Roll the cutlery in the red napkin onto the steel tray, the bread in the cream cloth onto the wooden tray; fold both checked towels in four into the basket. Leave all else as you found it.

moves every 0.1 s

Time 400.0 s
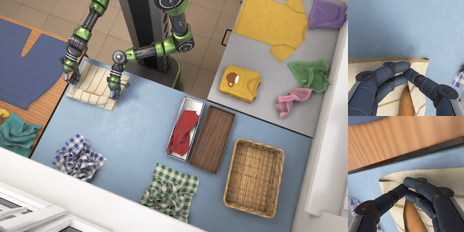C577 R358809373482585450553551568000t500495644i512505646m488504646e415750488 L419810350482585450475447419000t500506643i512494645m488494645e517760412

R501498503t500492501i500507500m500508500 Lt500507502i500494502m500494502
R501497503t500494501i500506501m500506501 L500500499t500509502i500493502m500492501
R502496504t500492501i500508501m500508501 L500499499t500510502i500491502m500491501
R502496504t500496501i500505501 L500498498t500505500i500495500m500495500
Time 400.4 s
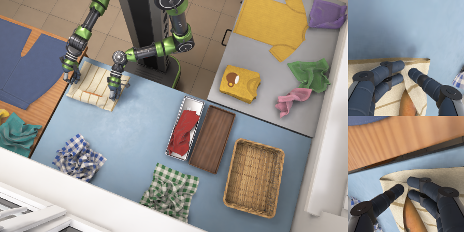C577 R358808374482585450553551568006t500488645i512511646m488511646e415750488 L419811349482585450475447419009t500514645i512488647m488488646e517760412

R502496504t500494500i500507500m500507500 L500497499t500505500i500494500m500495500
R502495504t500497500i500504500m500504500 L500497499
R502495504t500494500i500506500m500506500 L500497500t500505500i500495500m500495500
R502495505t500496500i500503500m500503500 L501496502t500504500i500496500m500496500
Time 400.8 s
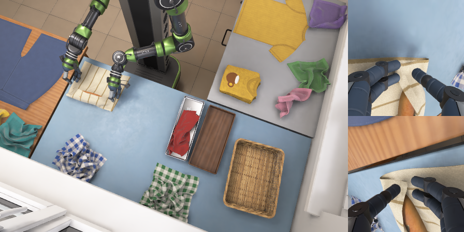C577 R358807375482585450553551568017t500483646i512517647m488516647e416749489 L419810349481585450475447419018t500518645i512483647m488484646e517760412

R502494505t500495500i500505500m500505500 L502496505t500505500i500495500m500495500
R502494505 L504495507m500496500
R502493505t500495500i500505500m500505500 L504495509t500504500i500496500m500495500
R502493505500501501500t500497500 L504495509t500504500i500496500m500496500
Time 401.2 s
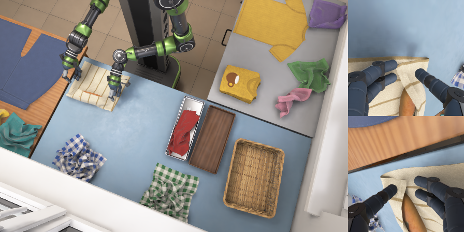C577 R359805376482585450553551568028t500477646i512522647m488522647e417748491 L420809351481585450475447419029t500524645i512478647m488478646e518760412

R503494506500501502500t500495500i500505500m500505500 L504494510t500504500i500496500m500495500
R504494506501501503500 L505492510499501500500t500504500i500496500
R506495507502501505500t500495500i500505500m500505500 L505489510498502500500t500504500i500495500m500495500
R507493506502502507500 L506487509497502500500t500504500
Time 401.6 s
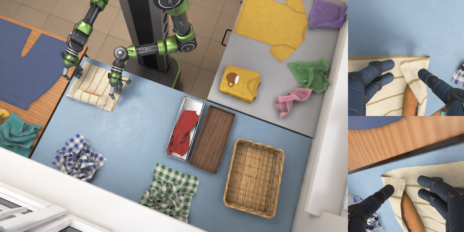C577 R360804378480585451553552567036t500473646i512526647m488526647e415747494 L421807353481585450474447419037t500528645i512474647m488474647e521759412

R508493506502503509500t500495500i500505500m500505500 L506485509497503500500t500505500i500495500m500495500
R508492505500503509500t500497500 L507485509496503500500
R506492504499503509500t500496500i500504500m500504500 L506487508t500503500i500496500m500496500
R504493503499502507500 L504489506497502500500t500502500i500498500m500498500
